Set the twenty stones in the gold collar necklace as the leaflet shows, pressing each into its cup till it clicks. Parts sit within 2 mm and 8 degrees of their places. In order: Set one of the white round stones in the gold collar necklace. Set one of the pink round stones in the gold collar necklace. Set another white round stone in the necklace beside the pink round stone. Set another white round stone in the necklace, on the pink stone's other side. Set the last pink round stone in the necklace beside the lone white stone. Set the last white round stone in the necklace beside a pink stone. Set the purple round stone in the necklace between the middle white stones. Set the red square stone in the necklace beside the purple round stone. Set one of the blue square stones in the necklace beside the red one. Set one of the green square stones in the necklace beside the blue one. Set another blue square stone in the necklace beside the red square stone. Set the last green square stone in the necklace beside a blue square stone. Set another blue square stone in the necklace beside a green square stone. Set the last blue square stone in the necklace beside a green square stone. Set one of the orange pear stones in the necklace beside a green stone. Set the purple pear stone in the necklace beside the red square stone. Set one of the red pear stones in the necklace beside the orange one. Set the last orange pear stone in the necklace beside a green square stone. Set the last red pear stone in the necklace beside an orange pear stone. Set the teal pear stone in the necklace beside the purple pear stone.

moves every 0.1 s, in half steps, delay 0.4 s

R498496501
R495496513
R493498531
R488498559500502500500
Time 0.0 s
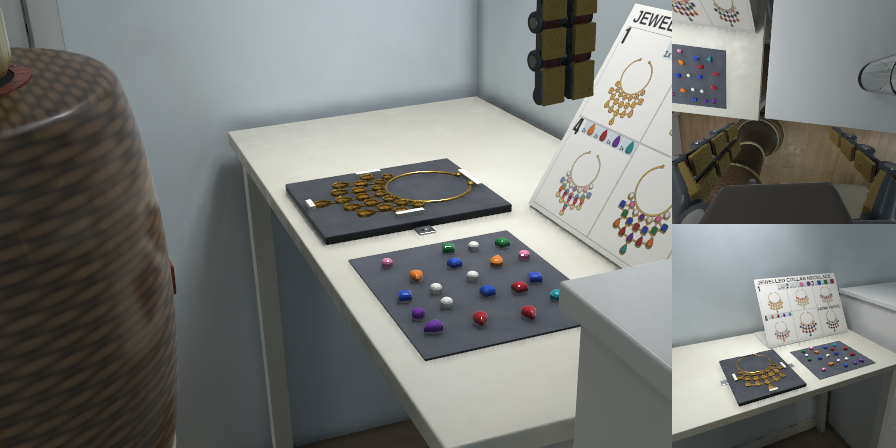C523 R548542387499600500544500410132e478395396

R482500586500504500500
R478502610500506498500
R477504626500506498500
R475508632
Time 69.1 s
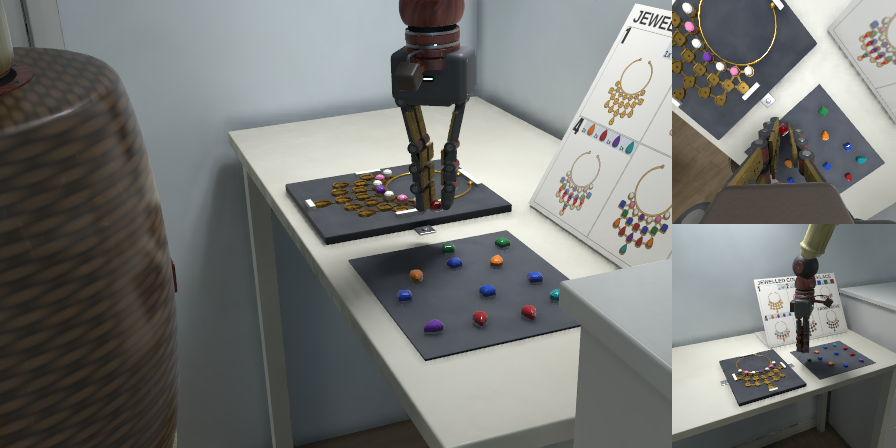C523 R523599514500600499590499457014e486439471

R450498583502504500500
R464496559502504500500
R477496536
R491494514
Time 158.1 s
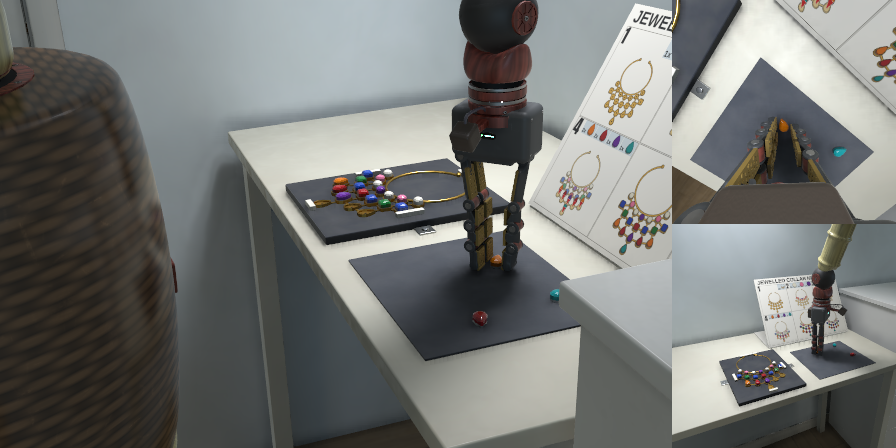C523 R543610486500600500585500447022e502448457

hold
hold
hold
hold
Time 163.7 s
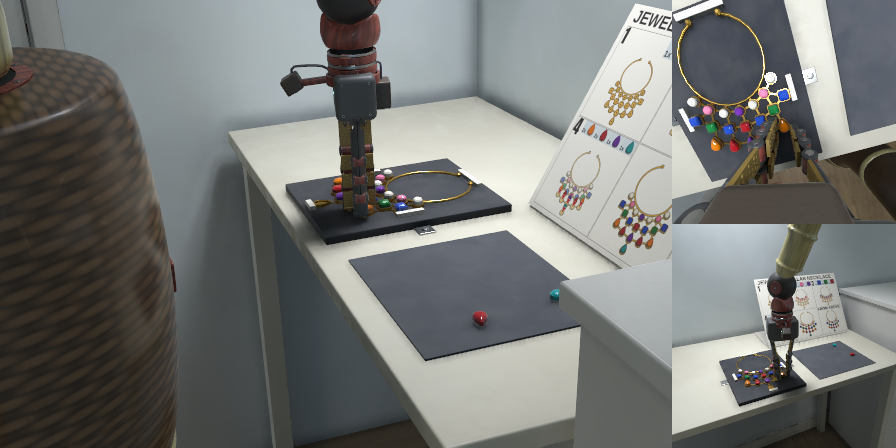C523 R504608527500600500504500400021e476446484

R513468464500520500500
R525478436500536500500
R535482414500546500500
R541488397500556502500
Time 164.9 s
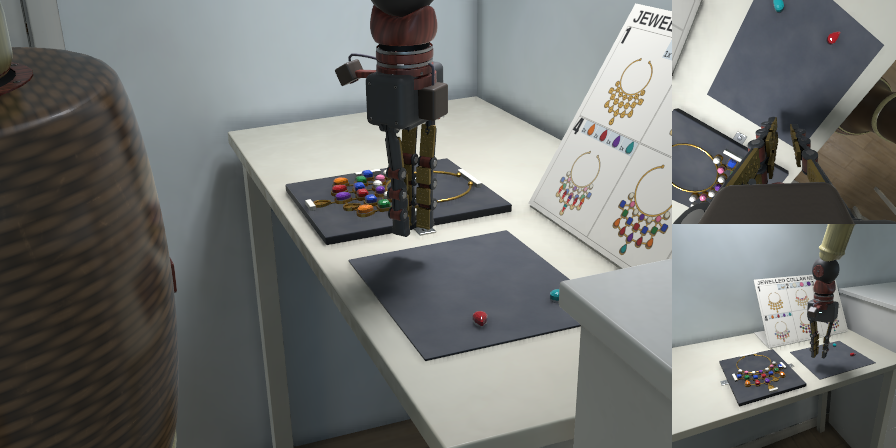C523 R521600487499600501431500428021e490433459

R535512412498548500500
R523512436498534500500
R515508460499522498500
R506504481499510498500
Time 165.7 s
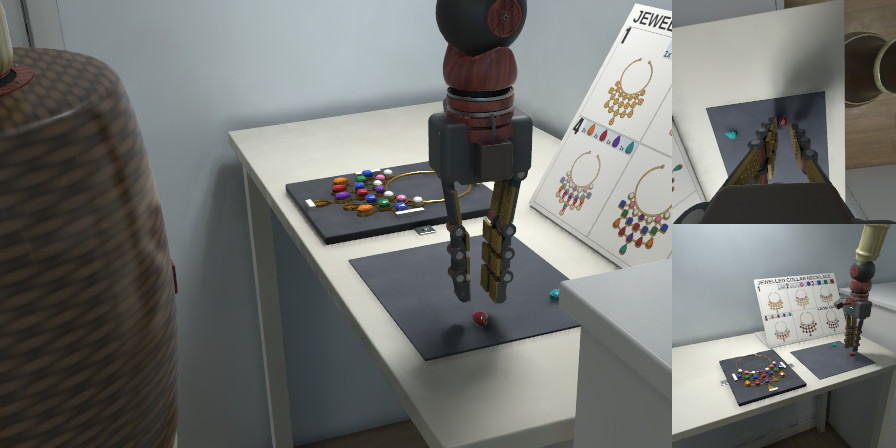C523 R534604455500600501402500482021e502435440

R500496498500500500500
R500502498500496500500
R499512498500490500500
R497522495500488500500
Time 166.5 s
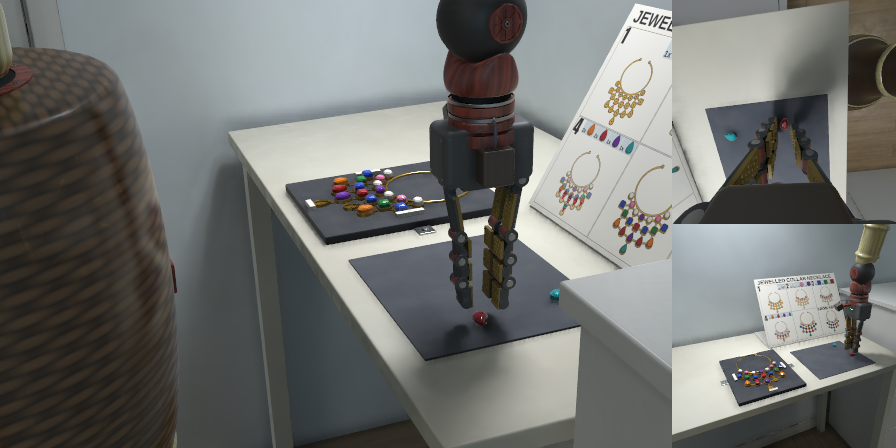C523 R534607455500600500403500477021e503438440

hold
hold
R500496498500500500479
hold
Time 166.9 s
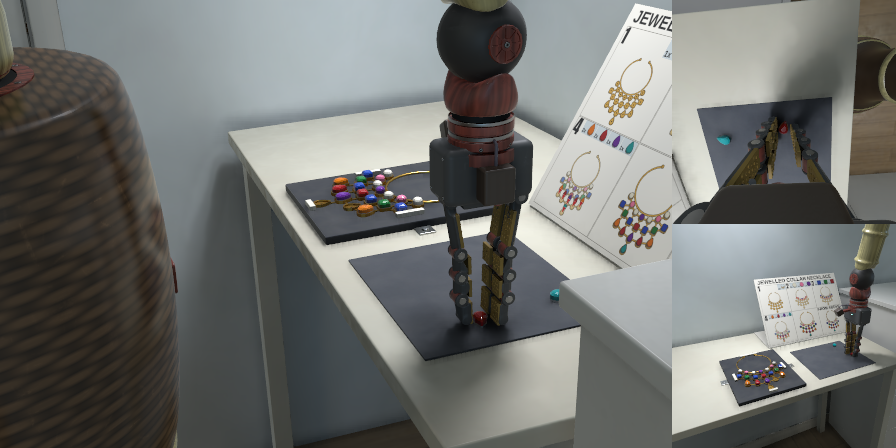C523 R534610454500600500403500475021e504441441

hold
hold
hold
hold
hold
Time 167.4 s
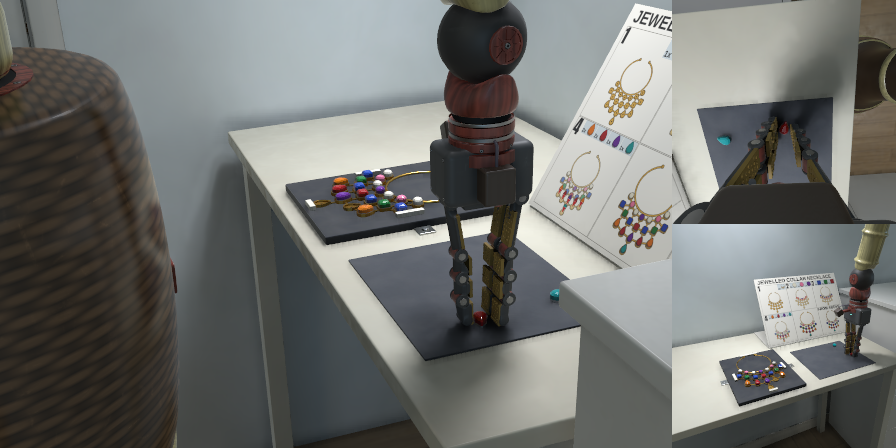C523 R534610454500600500403499475021e504441441

hold
hold
hold
hold
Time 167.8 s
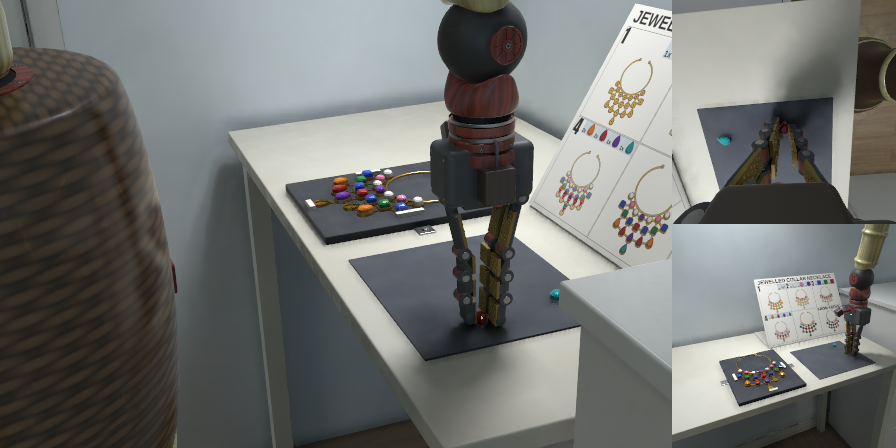C523 R534610454500600500403499475013e504441441

hold
R499480498
R496462501500498500500
R492446517500488498500
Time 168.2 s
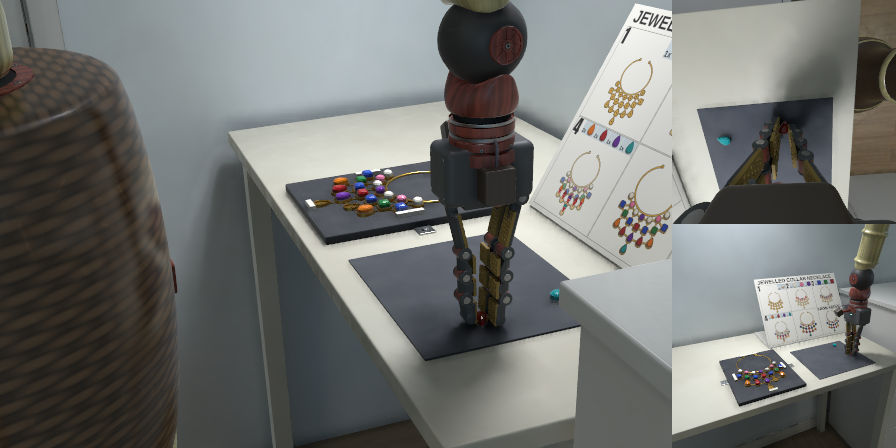C523 R534610454500600500403499475013e504441441

R482446535500474500500
R470452565500456500500
R461464589500440502500
R454480608500428502500
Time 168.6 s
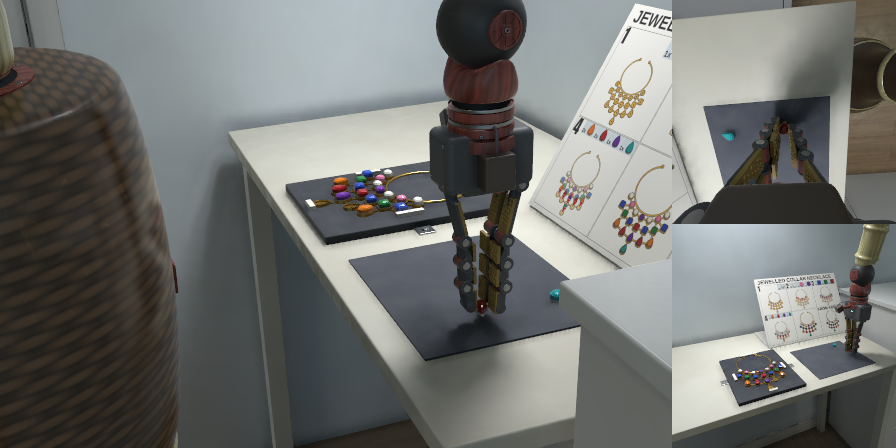C523 R533604456500600500404500472012e501435441

R451490620502420500500
R446496625502416500500
R446496625502414500500
R447496623501414502500
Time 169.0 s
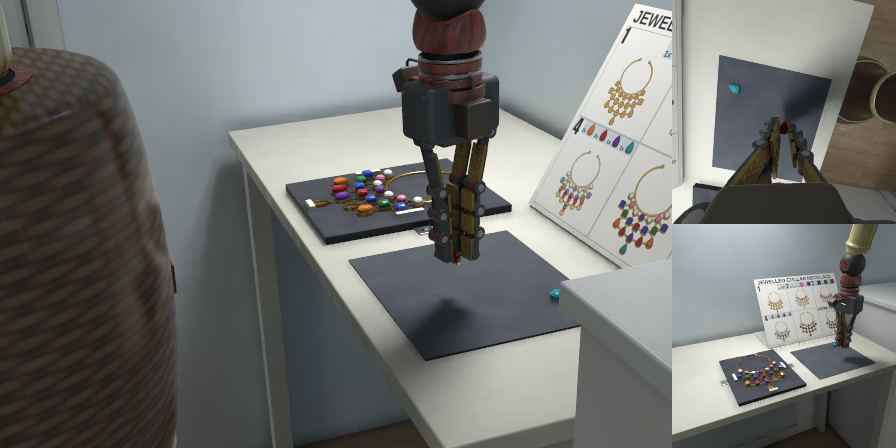C523 R525597476500600499427499432013e493430451

R445496623501414502500
R446496625502416500500
R447498621502416500500
R454496608502424500500
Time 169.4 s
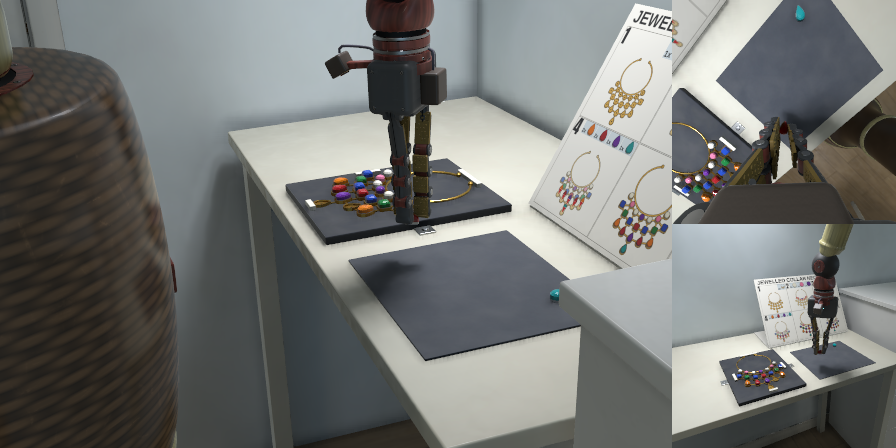C523 R516597498500600499471499404013e483432466

R460496591502436500500
R471496563502456500500
R483496539502472500500
R492496517501486502500
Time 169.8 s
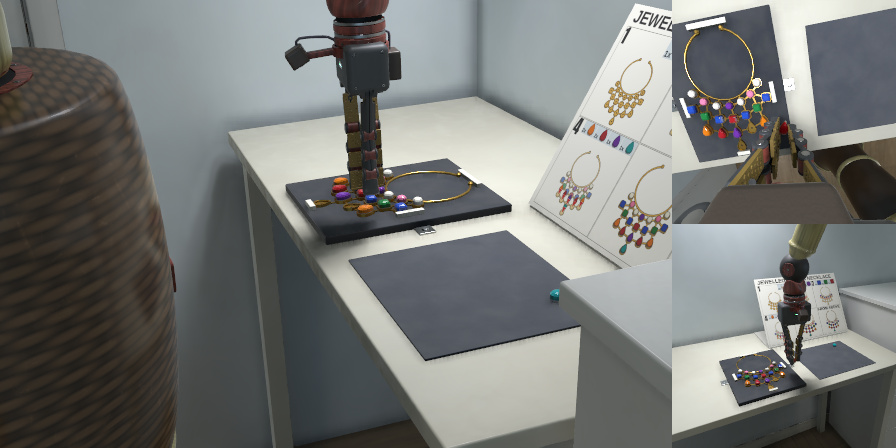C523 R505597523501600499529499404013e474436479

hold
hold
hold
hold
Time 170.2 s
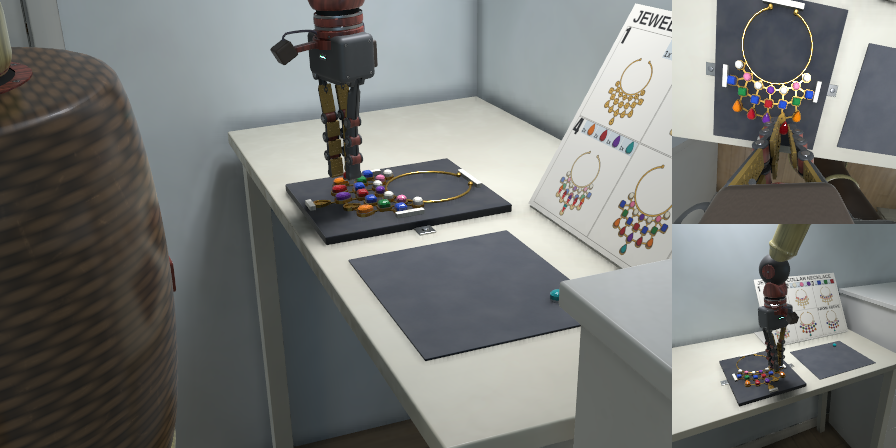C523 R501597533500600499550499414012e471439483

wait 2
R499514498
R499532496
R499538496
R502528500502500499500
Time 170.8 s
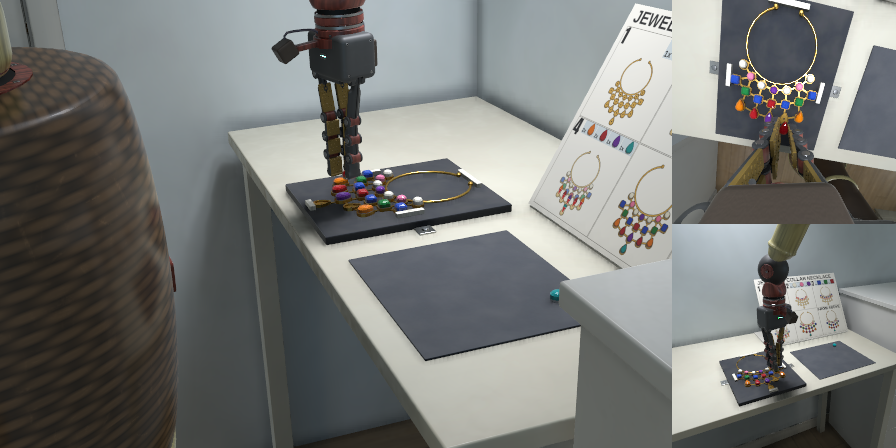C523 R501597533500600499550500414012e471439483

R500522498
R499518496
R499512496
R499506498
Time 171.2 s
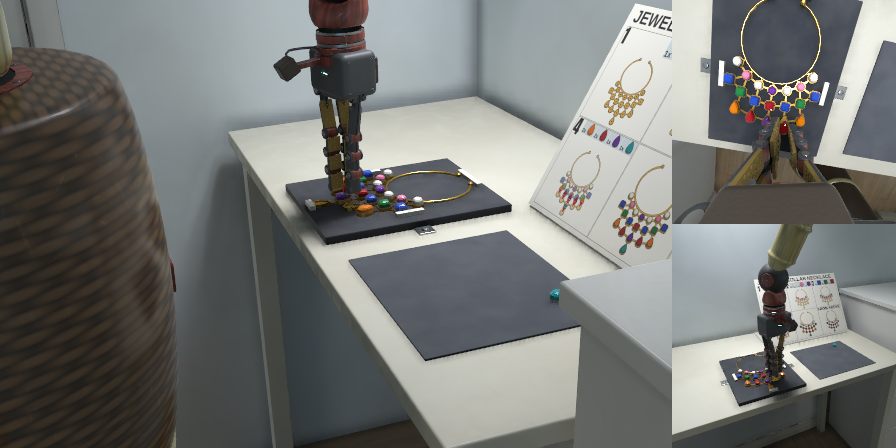C523 R501604533500600499550500414012e472444485

R499504498
R499502498
R499502498
hold
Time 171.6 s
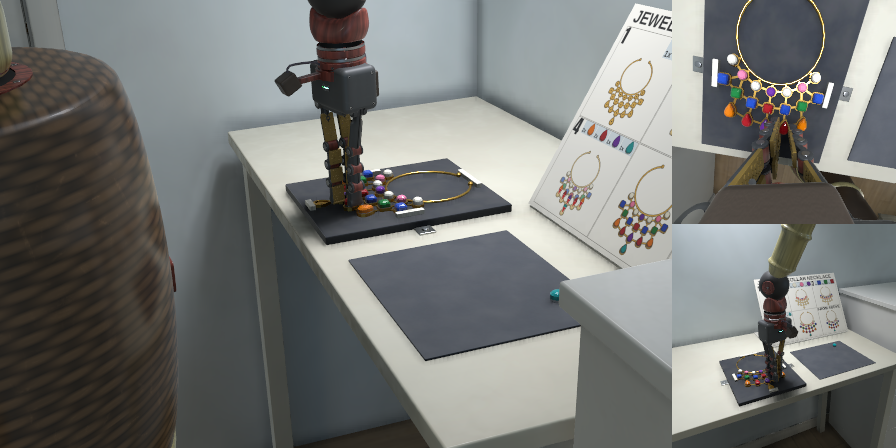C523 R501607533500600500550500414012e473447486

hold
R499510498
R499516498
hold
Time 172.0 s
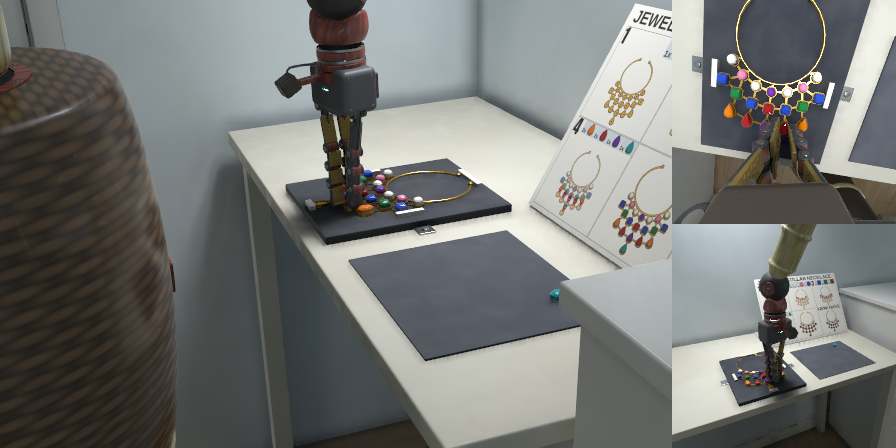C523 R501608533500600500550500414012e473447486

hold
R499506498
R499500498500500500510
R499498498500500500504
hold
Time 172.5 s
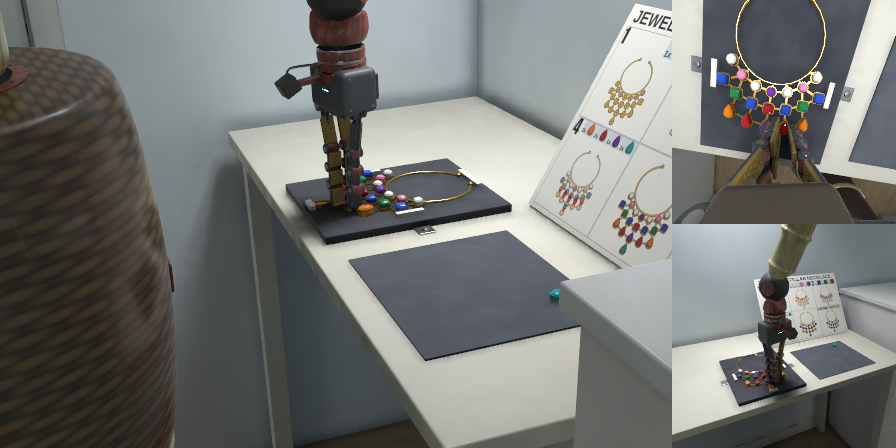C523 R501608533500600500550500414012e473448487

hold
Re510500511
hold
R499492496
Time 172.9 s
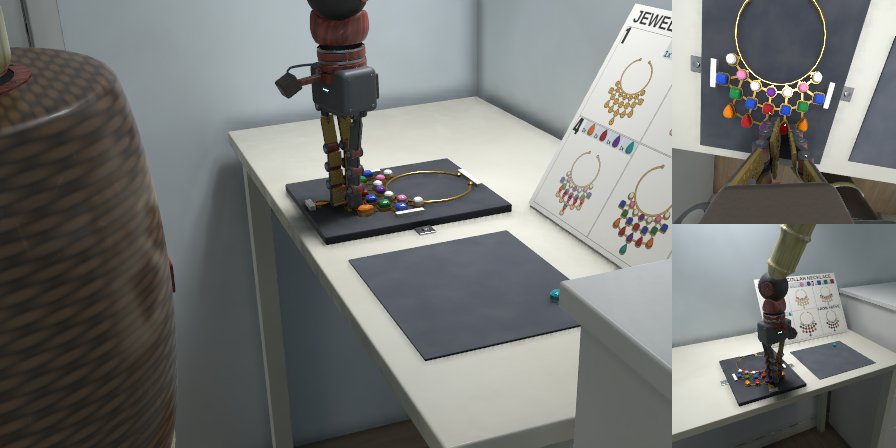C523 R501608533500600499550499414012e473448486

R499480496
R501468494502500500504
R510464484502502500500
R522470468500504500500
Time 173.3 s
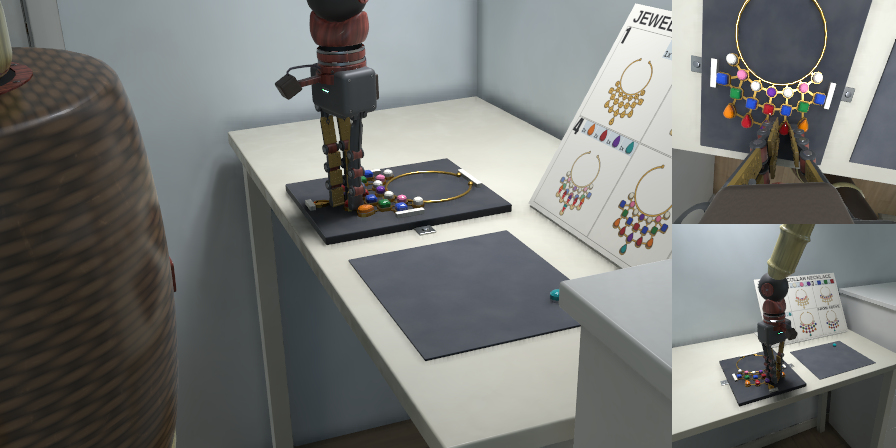C523 R501608533500600499550499414017e473447487

R538478449500508500500
R555482431500512500500
R567488415500516500500
R573492406500518500500
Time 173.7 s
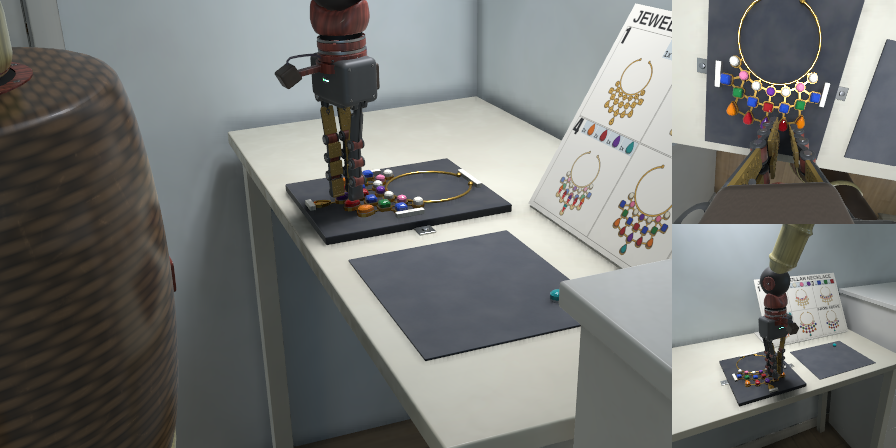C523 R502603531500600500550500413017e474442484

R574496402498516500500
R574498402498516500500
R576496405498516500500
R576496403499518498500
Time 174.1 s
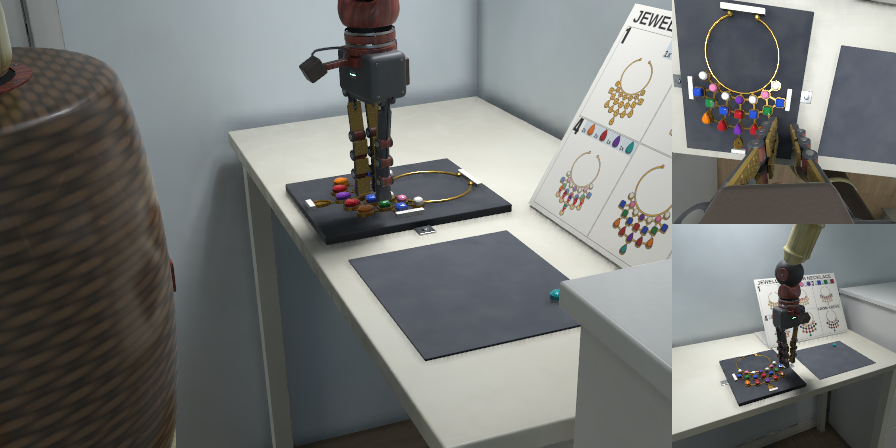C523 R514600517500600501541501409021e483438474

R576496403499518498500
R574500402499518498500
R574504402500516500500
R574508404500516500500
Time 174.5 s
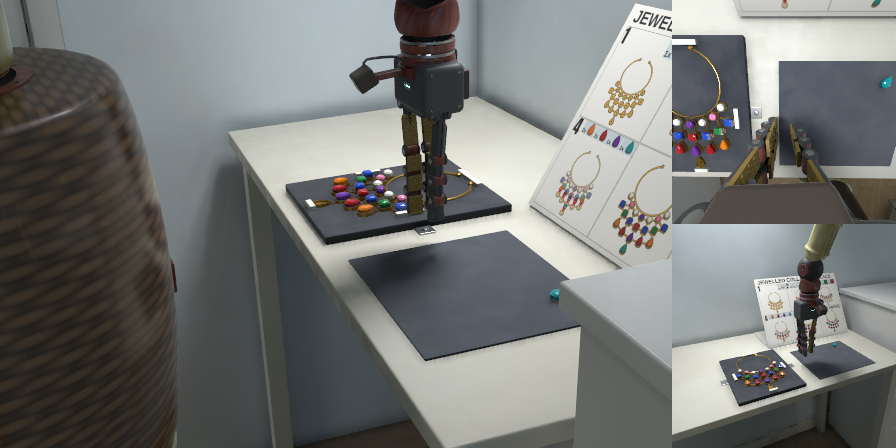C523 R530600498499600500530501405021e493438462

R568510413498514500500
R556512429499514498500
R539512449499510498500
R524508469499506498500
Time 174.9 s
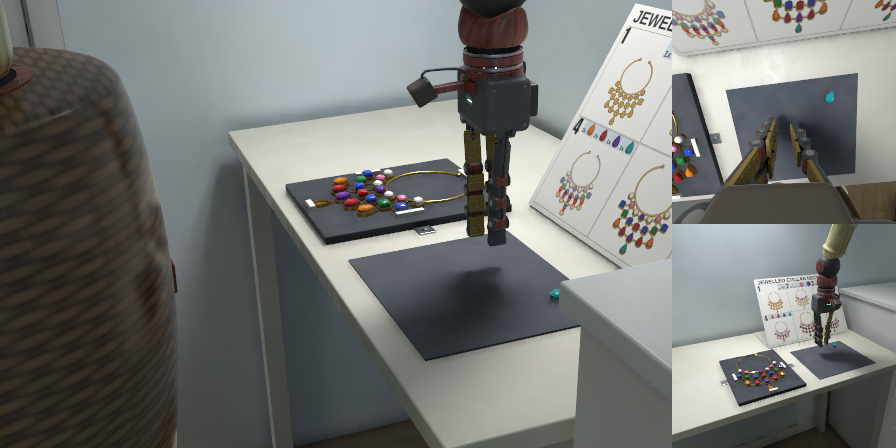C523 R547601476499600501517501401021e503439449

R512502484
hold
hold
hold
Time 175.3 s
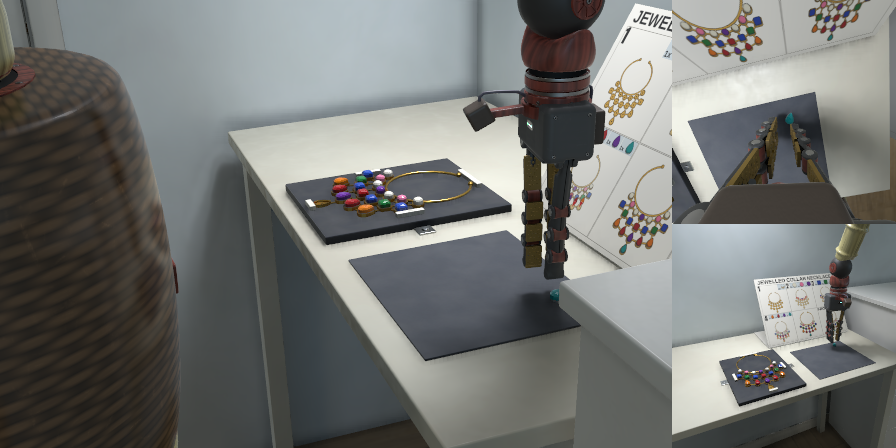C523 R557604464500600501510501400021e509443443

hold
R496508499500504500500
R496518501500506500500
R496522499
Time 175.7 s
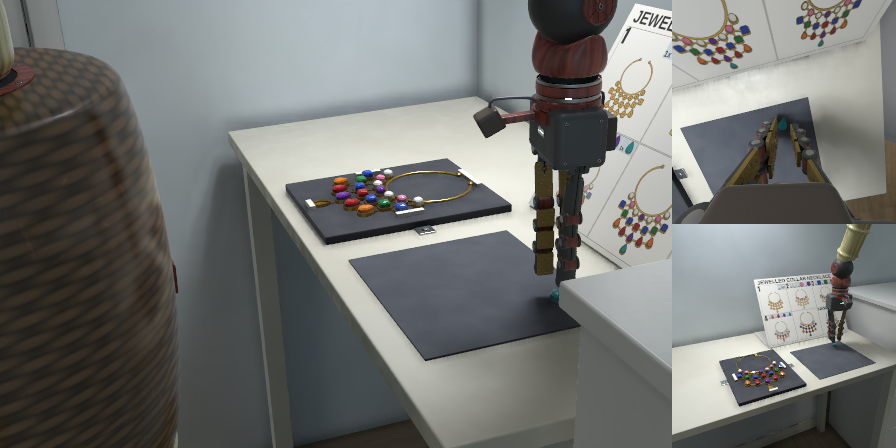C523 R557605464500600500510500400021e509443442

R500518500
R499514498
R499508498
hold
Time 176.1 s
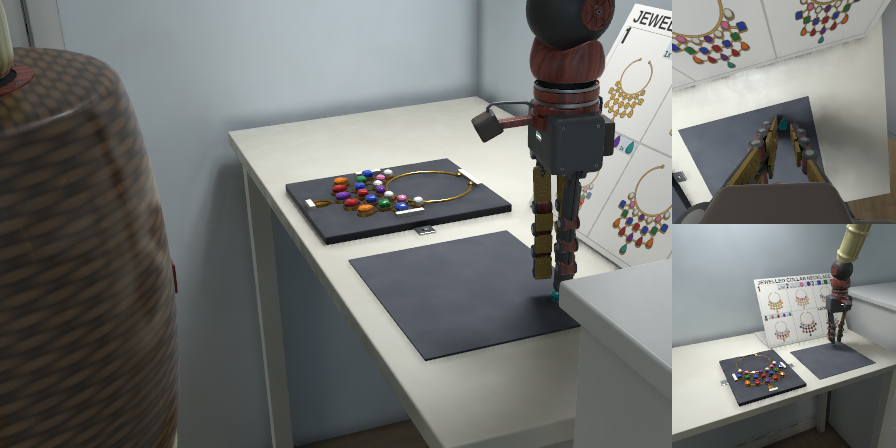C523 R557607464500600500507500400021e510446443

hold
R499496498500500500479
hold
R498498500
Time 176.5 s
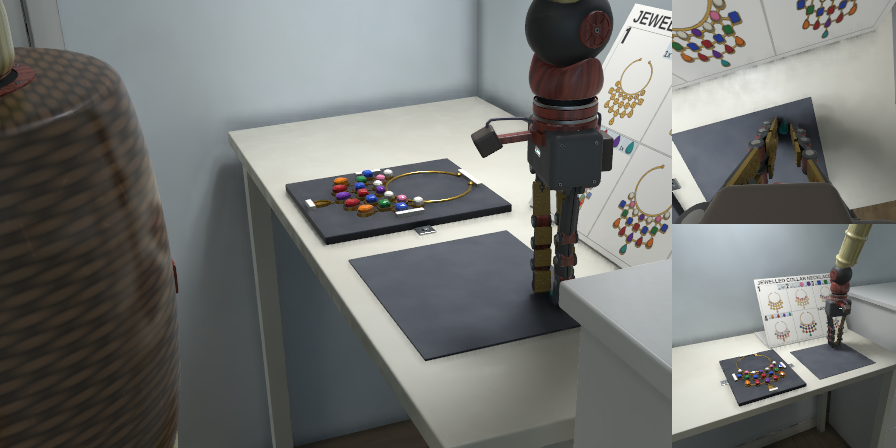C523 R557610464500600500507500400021e511448443

hold
hold
Re510502502
hold
hold
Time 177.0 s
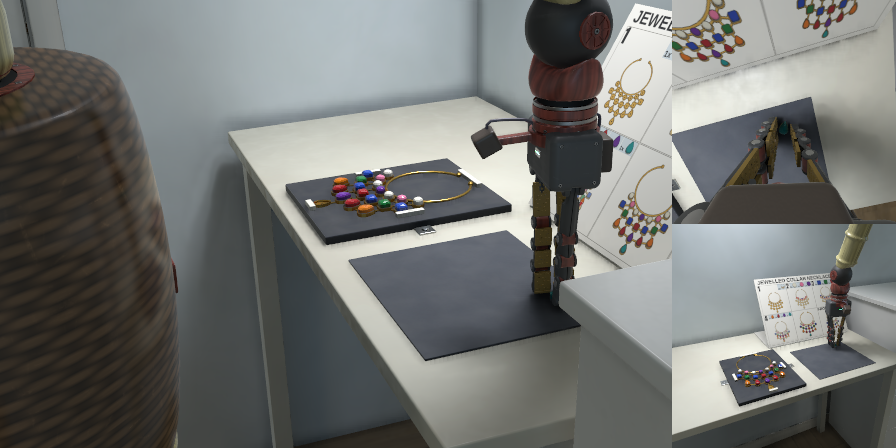C523 R556611464500600500507500400016e511448444

hold
hold
hold
hold
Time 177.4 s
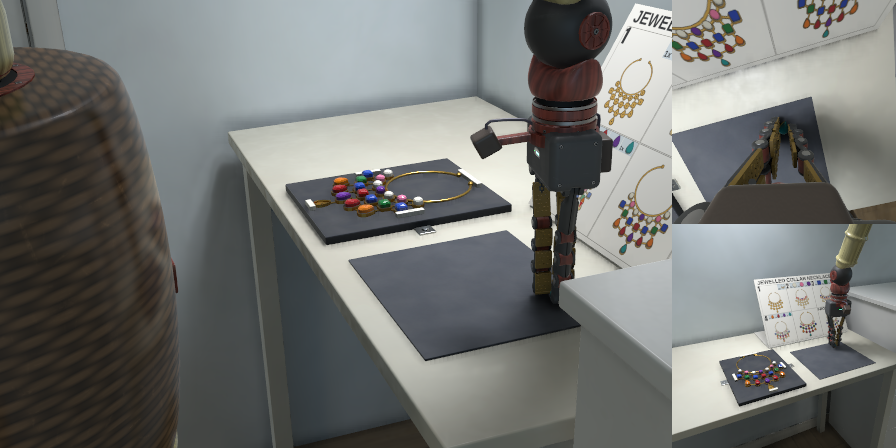C523 R557611464500600500507500400013e511447444

R499480498
R496462499
R487446511502498500500
R471444528500496500500
R451450552500490500500
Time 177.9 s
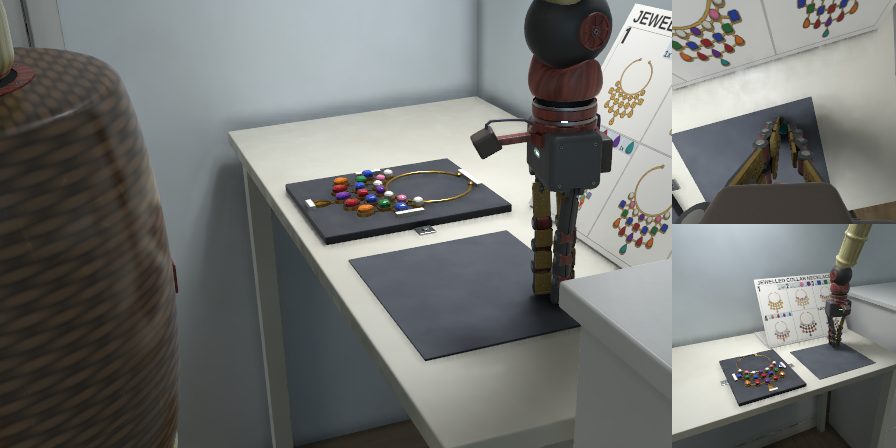C523 R556610464500600500507500400012e511447444

R434464573500486500500
R420480588500484502500
R414490597500484502500
R407496599501482502500
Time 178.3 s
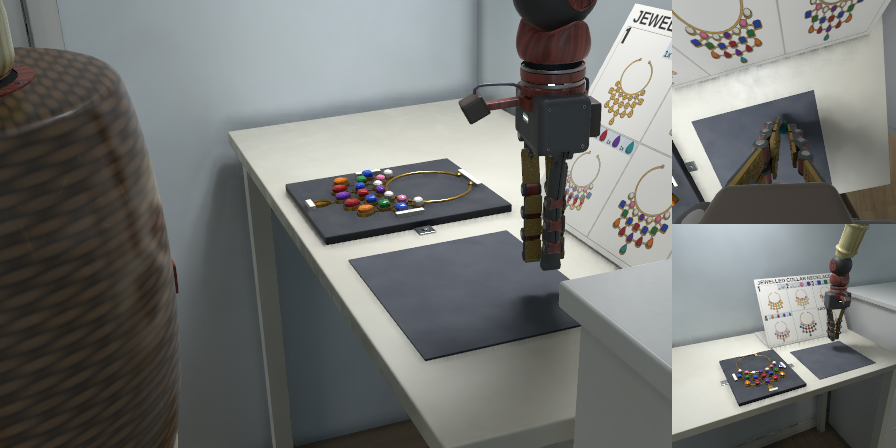C523 R549598472501600500512500401012e505437446

R409496600502482500500
R409496598502482500500
R407496598501482502500
R407496598501480502500
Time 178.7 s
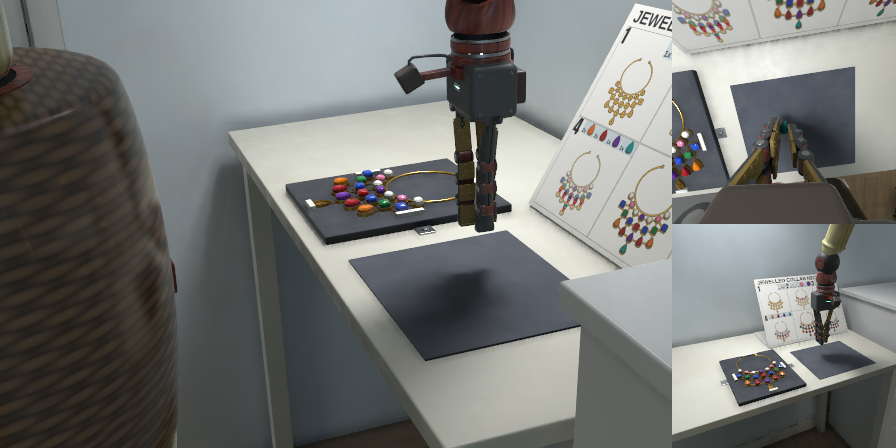C523 R534597489501600499522499402012e494434459

R409496600502480500500
R409496600504482501500
R409496598503482503500
R418496586501484502500
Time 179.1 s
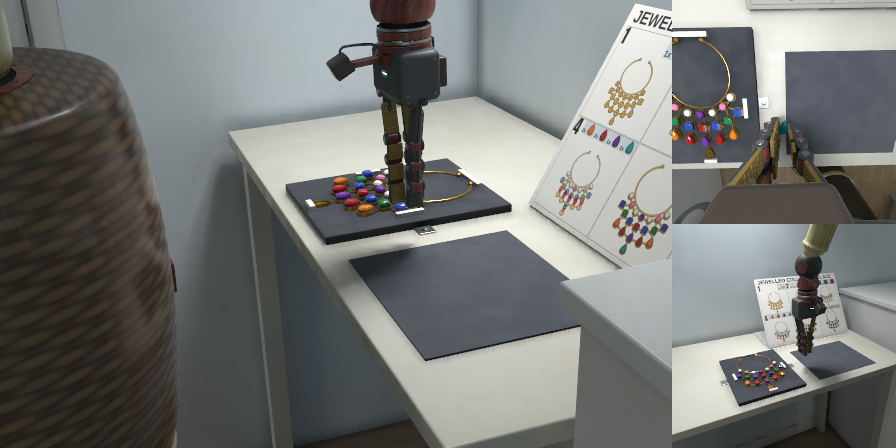C523 R513597512501600499537499407012e482434472

R432496572501486502500
R451498550502490500500
R472496532502494500500
R487496513
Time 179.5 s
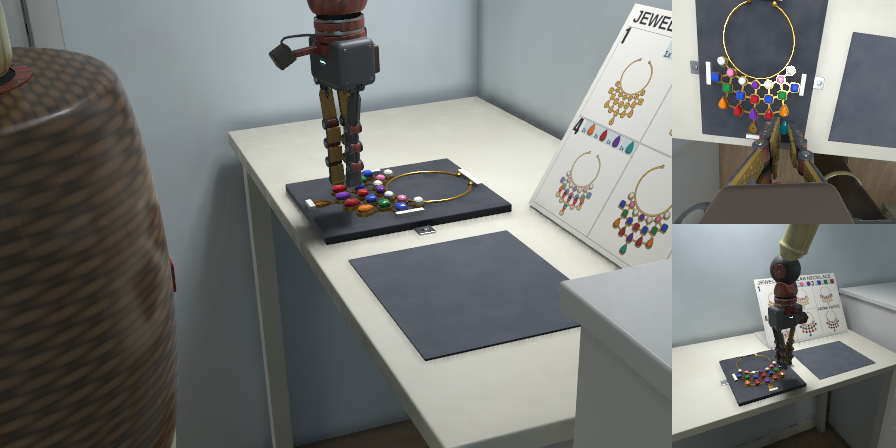C523 R497597530501600499547499412012e469436483

hold
hold
hold
hold
